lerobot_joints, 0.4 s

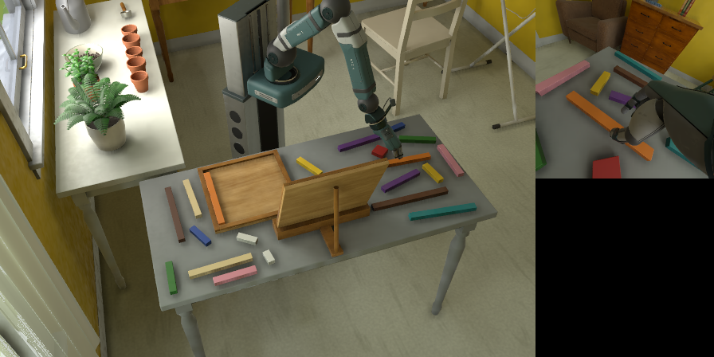R joints 1 37 124 -15 40, 567 28 828, 8 38 -92, 84 -52 -14, 21, tips 15 22 124, 15 72 126, 6 44 74. Torso joints 620. Base. Camera 1140 -1371 2216, -46 52 -72, 79 61 -5
{"j1.pos": 0.7, "j2.pos": 36.7, "j3.pos": 123.7, "j4.pos": -15.3, "j5.pos": 39.5, "grip.pos": 22, "thumb_x.pos": 14.8, "thumb_y.pos": 21.5, "thumb_z.pos": 124.2, "index_x.pos": 15.4, "index_y.pos": 72.0, "index_z.pos": 125.6, "middle_x.pos": 6.4, "middle_y.pos": 43.9, "middle_z.pos": 73.9, "t1.pos": 619.5, "forward.pos": 0.0, "left.pos": 0.0, "turn_left.pos": 0.0}

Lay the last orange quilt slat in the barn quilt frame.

{"j1.pos": -1.3, "j2.pos": 42.7, "j3.pos": 120.9, "j4.pos": -20.7, "j5.pos": 44.7, "grip.pos": 22, "thumb_x.pos": 14.9, "thumb_y.pos": 21.4, "thumb_z.pos": 124.2, "index_x.pos": 15.3, "index_y.pos": 72.2, "index_z.pos": 125.6, "middle_x.pos": 6.3, "middle_y.pos": 43.9, "middle_z.pos": 74.0, "t1.pos": 619.5, "forward.pos": 0.2, "left.pos": 0.0, "turn_left.pos": 0.0}
